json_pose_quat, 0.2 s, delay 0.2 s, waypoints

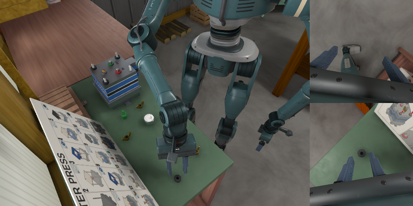R 609 36 905, 29 18 -94, 54 -84 0, 37. L 97 328 495, -1 -1 -100, 99 -17 -1, 110. Camera 853 134 1533, -55 -35 -75, -46 88 -7
{"right": {"position": [0.609, 0.036, 0.905], "rotation": [0.049, -0.945, -0.279, -0.166], "gripper": 0.037}, "left": {"position": [0.097, 0.328, 0.495], "rotation": [0.001, 0.765, 0.644, -0.005], "gripper": 0.110}}

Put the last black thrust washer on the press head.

{"right": {"position": [0.610, 0.035, 0.900], "rotation": [0.049, -0.947, -0.272, -0.165]}, "left": {"position": [0.097, 0.327, 0.495], "rotation": [0.004, 0.767, 0.641, -0.006]}}
